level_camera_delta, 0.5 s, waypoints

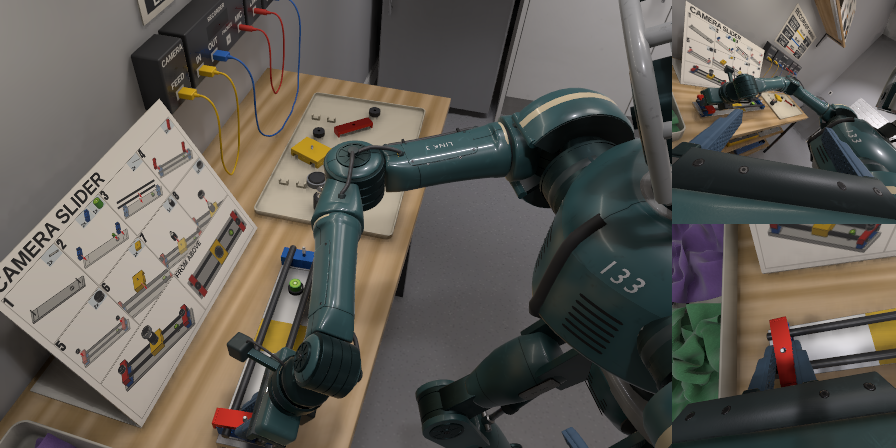R -116 743 354, -53 84 9, 17 -1 99, 23. L 150 485 177, -33 13 94, 84 -42 35, 110. Base. Camera 792, 0 71 70, 100 0 0

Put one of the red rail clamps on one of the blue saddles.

R500500500500500500515 L500500500 B500500500
